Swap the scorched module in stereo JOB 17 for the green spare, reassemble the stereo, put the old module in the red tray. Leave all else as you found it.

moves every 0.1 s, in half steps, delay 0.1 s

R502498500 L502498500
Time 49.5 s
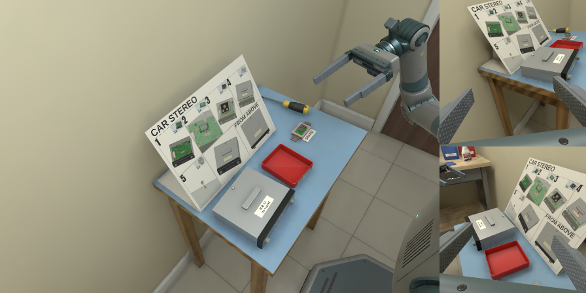C550 R568643413416537460464517592128e665693443 L476665285500531595600502500128e531685170

R502494500 L502494500
R502486500e500488500 L502486500e498486500
R502472500e500474500 L502472500e500474500
R502458498e500460498 L502458498e500458500
R502444498e498446502 L502444498e498446500
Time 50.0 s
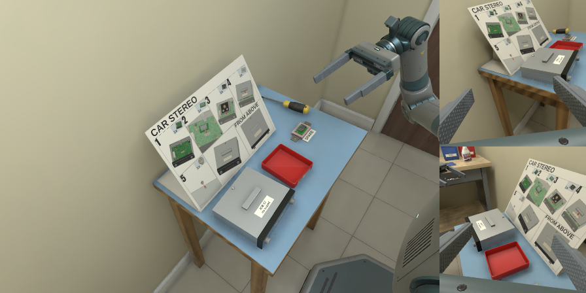C550 R568641413416537460464517592128e665690443 L476663285500531595600502500128e531682170

R502432498e499434508 L502430498e494436499
R502432500e499434506 L502430500e494436499
R502436500e501438504 L502434500e496438501
R502440500e500442500 L502440500e498442500
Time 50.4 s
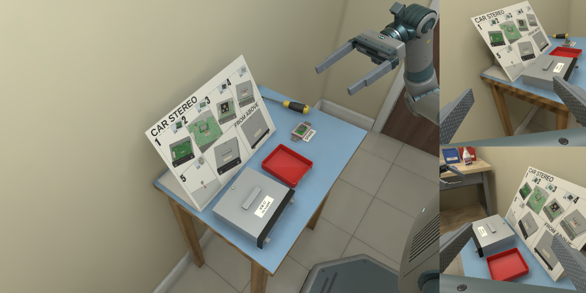C550 R568631413416537460464517592128e665679444 L476653285500531595600502500128e530672170

R502440500e500442500 L502440500e500442500
R502440500e500442500 L502440500e500442500
R502440500e500442500 L502440500e500442500
R504440499e500444500 L502440500e500442500
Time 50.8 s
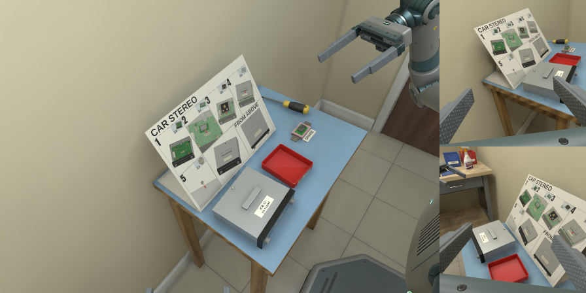C550 R568622413416537460464517592128e665670444 L476644285500531595600502500128e530663170

R504442499e500444500 L502442500e500442500
R502442500e500446498 L502442500e500444500
R502442498e500446498 L502442500e500442500
R502442498e500444498 L502442500e500442500
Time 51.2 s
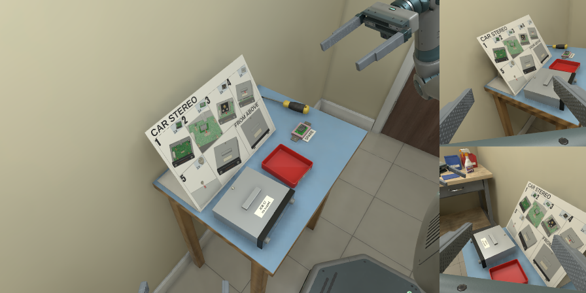C550 R568613413416537460464517592128e665661444 L476635285500531595600502500128e530654170

R502442498e500442500 L502440498e500442500
R502442500e500444498 L502442498e500444500
R502450500e499452494 L504450497e504446501
R502462500e499464492 L502462500e504456501
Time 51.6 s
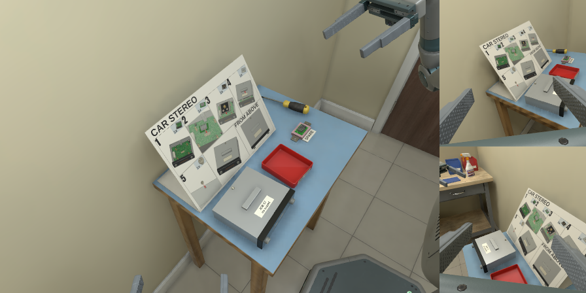C550 R568604413416537460464517592128e665652444 L476626285500531595600502500128e530645170

hold
L502488500
hold
hold
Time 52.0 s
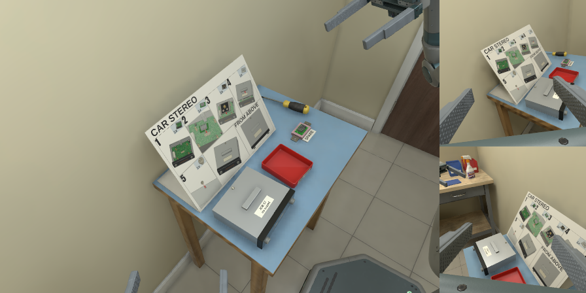C550 R568600413416537460464517592128e665650443 L476622285500531595600502500128e531642170

hold
hold
B499500500
B491500500
B476501500
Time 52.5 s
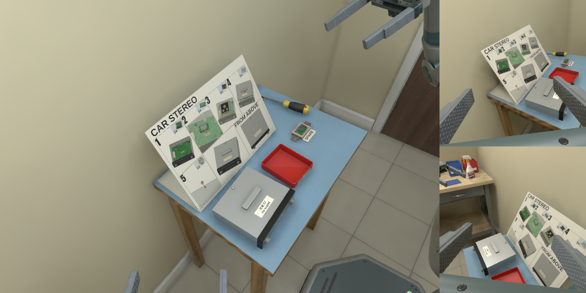C550 R568600413416537460464517592128e666650442 L476622285500531595600502500128e532642170

B460502500
R515492490 B450503500
B449503500
B455502500
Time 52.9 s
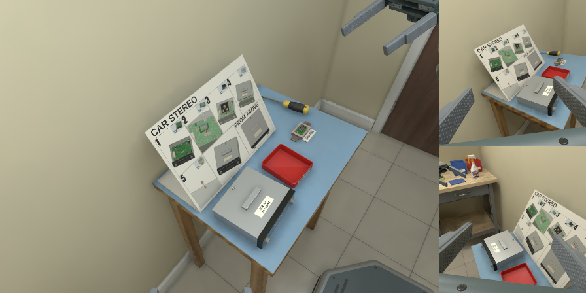C550 R582600402416536460464517592128e681650431 L490622274500531595600502500128e547642158

B469501500
B486501500
hold
hold
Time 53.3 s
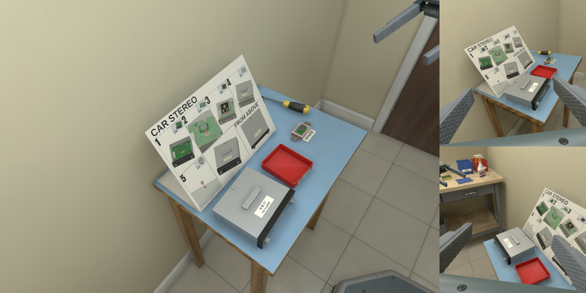C550 R592600395416536460464517592128e687650425 L500622267499530595600502500128e553642153

hold
hold
hold
hold
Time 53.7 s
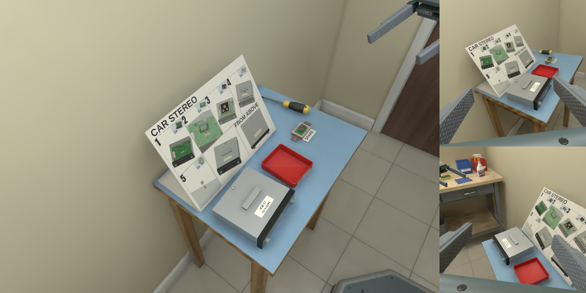C550 R590600396416537460464517592128e687650426 L498622268500531595600502500128e553642153

hold
hold
hold
hold
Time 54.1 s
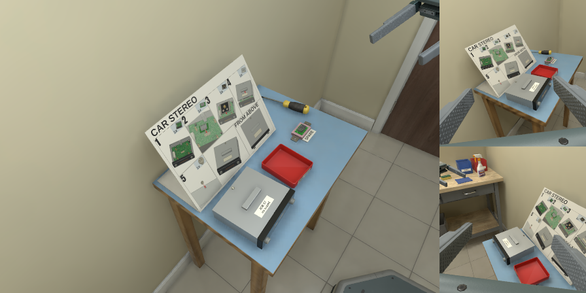C550 R590600396416537460464517592128e687650426 L498622268500531595600502500128e553642153

hold
R488534530497508490500 L498522531505504505500
R472572560493518479500 L492548562509508509500
R459604586490526473500 L490570588512512513500
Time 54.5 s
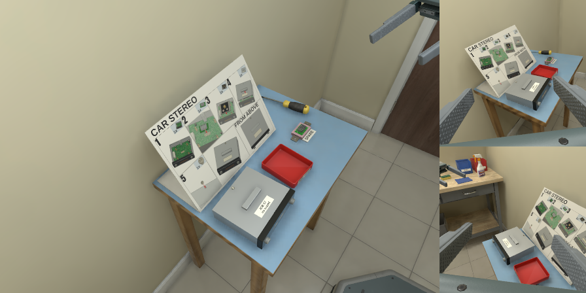C550 R590602398416538461466519592128e688650425 L498624270500530595600503499128e552643154

R455616597492532471497 L487578599510512513493
R455620599496534474500 L490582600506514511500
R457622599501538478487 L492584600503516510481e444540566
R459622597506538483500 L491586598497518508500e438540575
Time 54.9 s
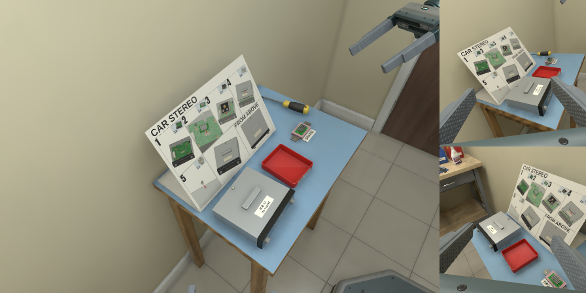C550 R582620413417549473484526595113e691653422 L496636285506525597599510492108e545648162

R458624595511540488483 L491588598495518507484
R458624593517540494500 L491588598488520504500
R456622593522542499485 L492588600486522502487
R458620593525542503500e484582429 L492584602484522500500
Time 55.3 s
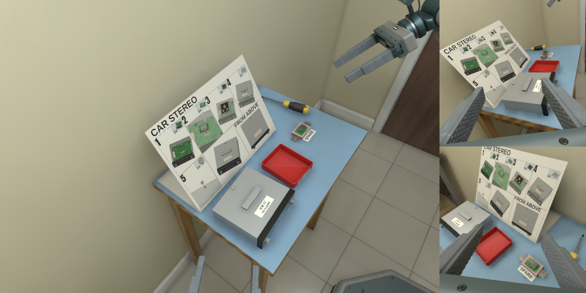C550 R574640428417555493506521597082e691661416 L494650300515528595597512481078e534655176

R456618593527542508489 L490582602482524498492
R456616593528540512500 L490578604480524499500
R456612593526540517496 L488576605479524497500
R456610593527538521500 L490576606477522497500
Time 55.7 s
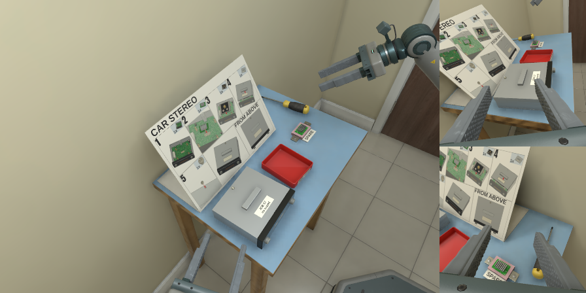C550 R567658442416551518526509596065e687675403 L492663317528536589594508467070e523659195

R456610593525536523500 L490576602479522497500
R458610589523532523500 L492576588481518497500
R461610580521528523500 L493572570486514498500
R470602561517522520500 L496552543490508499500
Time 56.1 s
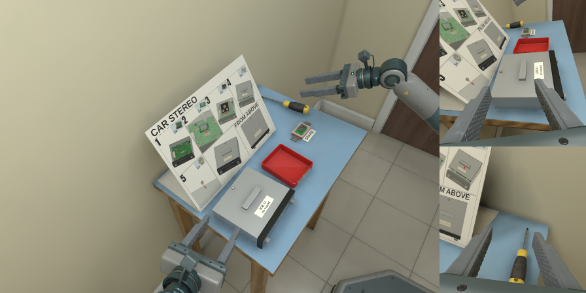C550 R559676457416537539542502591065e680687387 L489675333539544581590502456070e516661215

R479588541512516514500
R491560523507510509500
hold
L502500500
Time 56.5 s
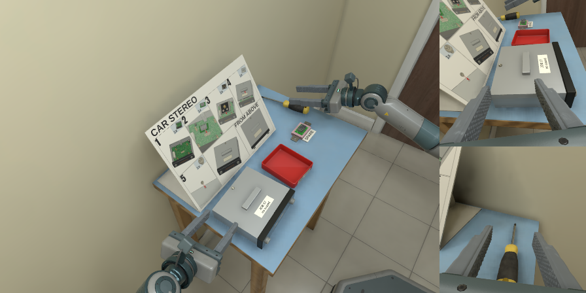C550 R556689463417528548550500587065e677691380 L489681337541547578588500453070e515661219

hold
hold
hold
hold
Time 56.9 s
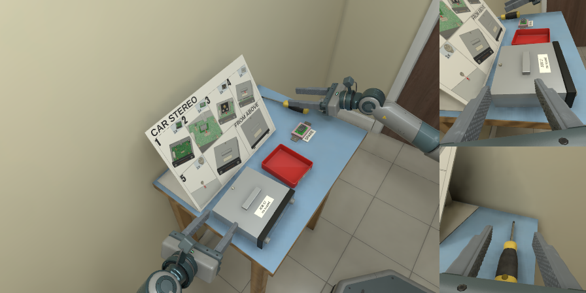C550 R556690464417528548550500586065e676691379 L489681337541547578588500453070e515661219

hold
R502496498 L502496498
hold
R502496498
L502496498
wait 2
R504522499500504500500
R506548497500506500500
R508562497
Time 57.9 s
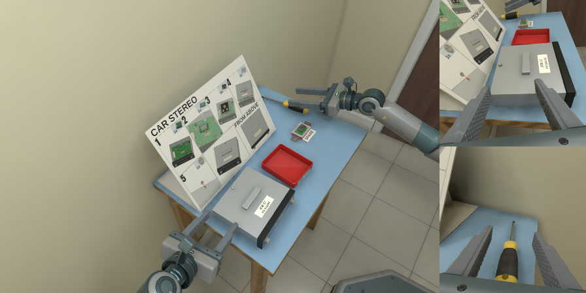C550 R556693464418528549551500586065e676692378 L489680336541547578588500453070e515661219

R506556497500504502500
R504536497
hold
R502506500
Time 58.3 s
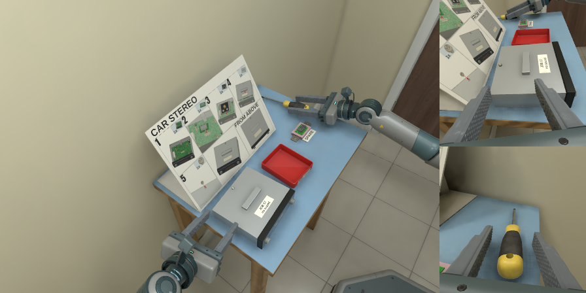C550 R556700463418527551553500585065e676693375 L489680336541547578588500453070e515661219

hold
hold
R502498500500500500460
R502498500500500500460
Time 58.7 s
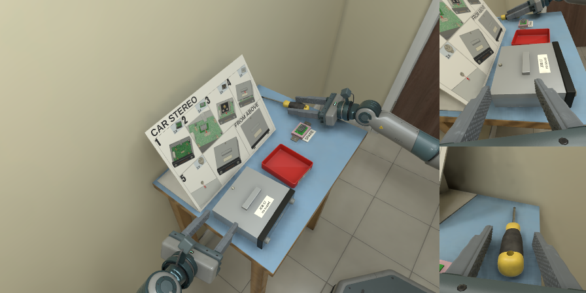C550 R557701463418527551553500585053e676693375 L489680336541547578588500453070e515661219

R502498500500500500460
R502498500500500500490
R502498500500500500490
R502498500500500500490
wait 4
R509460491496494503500
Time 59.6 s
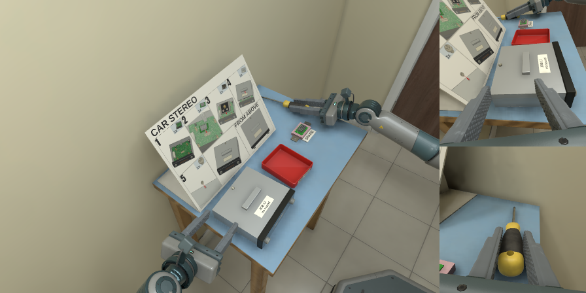C550 R557701463418527551553500585033e676693375 L489680336541547578588500453070e515661219

R517422479493488509500
R531390459486474516500e592450570
R538384440479464523500e630422595
R541394428473458526500e644398609
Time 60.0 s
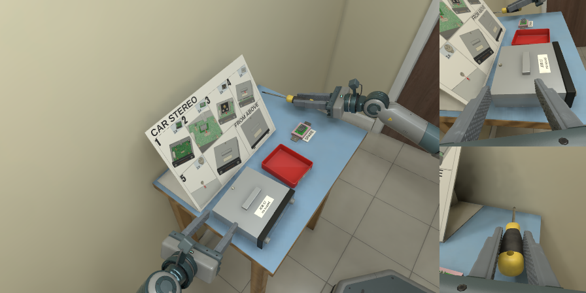C550 R560687459412525541544509590033e687688383 L489680336541547578588500453070e515661219

R538408426469456526500e628398597
R534420425465456525500e592418568 L502498500
R528426424461456524500e563436548
R519424415453452523500e533456538
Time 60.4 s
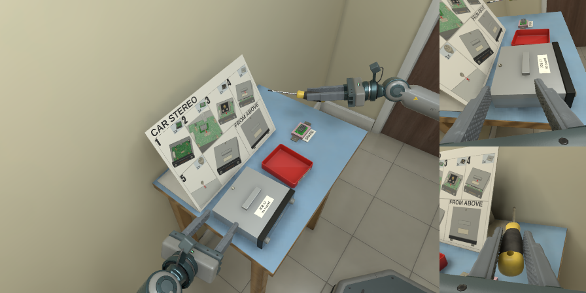C550 R566673446402517511517533593033e704674395 L489680337541547578588500453070e515661219

R509422404442448518500e507470535
R494422396431444510500e480472549
R475424392419442499500e457468567
R455434391413442484500
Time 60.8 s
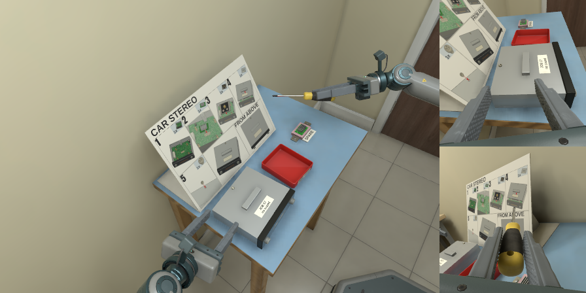C550 R565663432402511482492561579033e704669402 L489680337541547578588500453070e515661219

R439442391411444470500
R425450397415448455500
R418456400422454444500
R410460405430462433500
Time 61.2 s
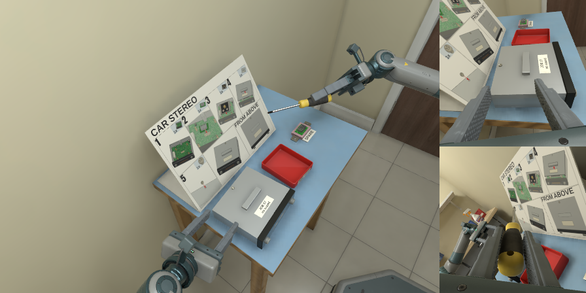C550 R555655416415513449490591539033e689660417 L489680337541547578588500453070e515661219

R405464408437470426500
R401468411448478418500
R399472411460486413500e334430557
R399474413473496409500
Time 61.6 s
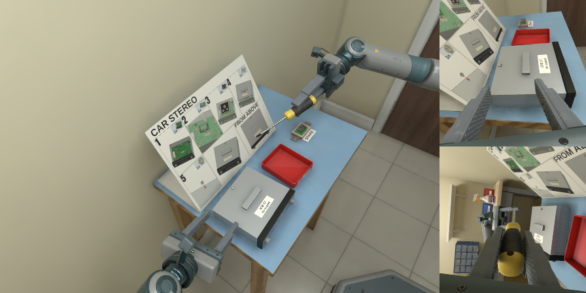C550 R539650401433527431527596511033e666650429 L489680337541547578588500453070e515661218

R399474415483504407500
R402476419495512408500
R407478422506518410500
R409480426514524413500
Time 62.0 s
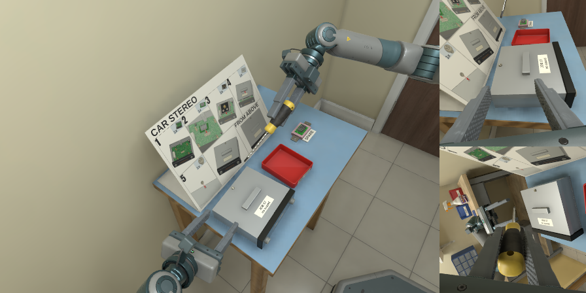C550 R524647388451552430570571504033e639635434 L489680337541547578588500453070e515661218

R412482429523530416500
R416486433531536419500
R419490436538540422500
R423496440543544428500
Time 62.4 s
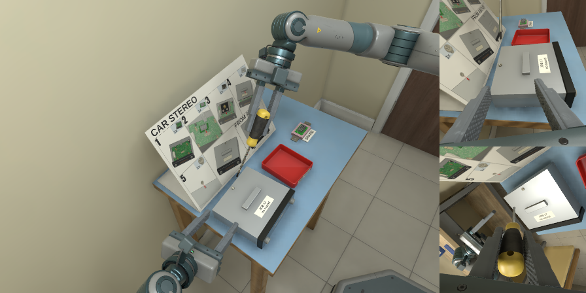C550 R510646377471579447594533498033e610616428 L489681336541547578588500453070e515661218

R428504443548544435500
R439522452545540447500
R452540462539534460500
R470538476527524476500
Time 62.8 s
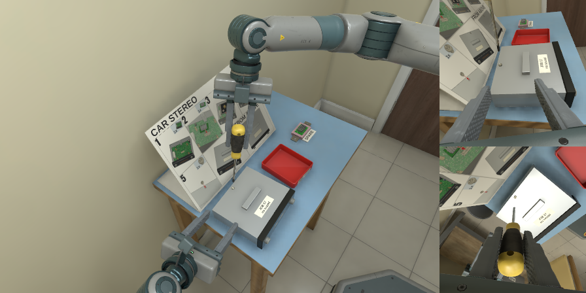C550 R499649368491596472598504481033e585601412 L489681336541547578588500453070e515661218

R486524490
hold
R502502500
R504500499500500500500
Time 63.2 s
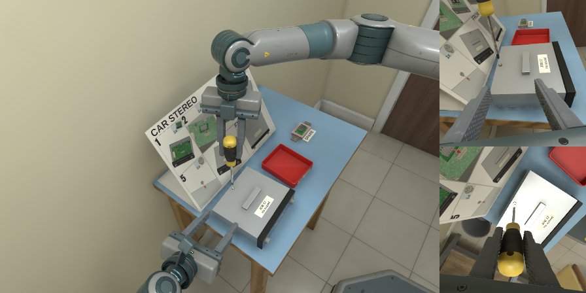C550 R497652367494598479597500475033e581600407 L489680336541547578588500453070e515661218

hold
hold
hold
hold
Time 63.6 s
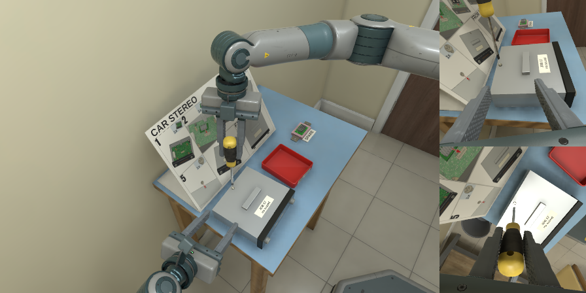C550 R497652367495598479597500475033e581600407 L489681336541547578588500453070e515661218

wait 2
R505508503
R505516505500500498500
R505522505
R503522504
R502518500
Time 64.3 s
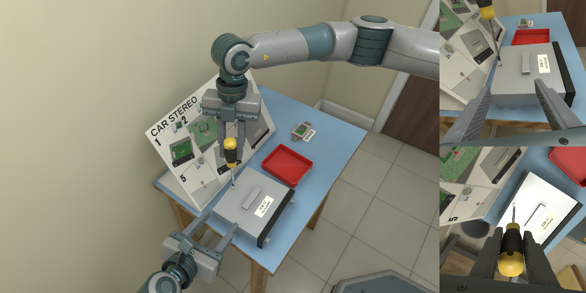C550 R497655368496598479597499475033e581602407 L489681336541547578588500453070e515661218

R502514500500492500500
R502508500500460502500
R502504500500422500500
R502502500500390500500
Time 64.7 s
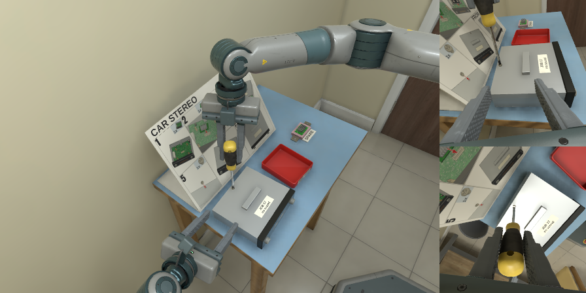C550 R497657368497598479599500485033e579602405 L489680336541547578588500453070e515661218

R500502498500374500500
R500502498500366500500
R502502498500360500500
R502502498500356500500
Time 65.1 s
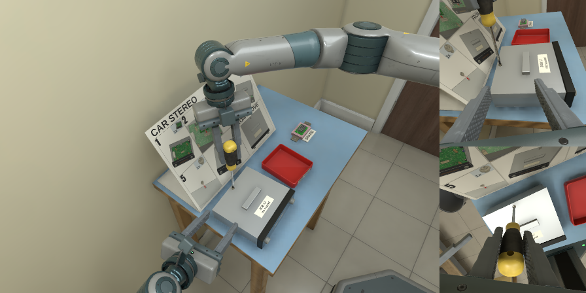C550 R496657367511598482587499549033e571598394 L489681336541547578588500453070e515661218

R504502497500352500500
R504500497500348500500
R506500497500344500500
R506500497500342500500
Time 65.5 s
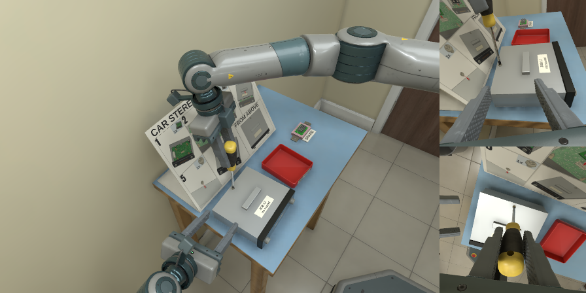C550 R496657367521598495525500597033e566595384 L489680336541547578588500453070e515661218

R506500497502342500500
R506500497502342500500
R506500499502342498500
R508500501500342498500
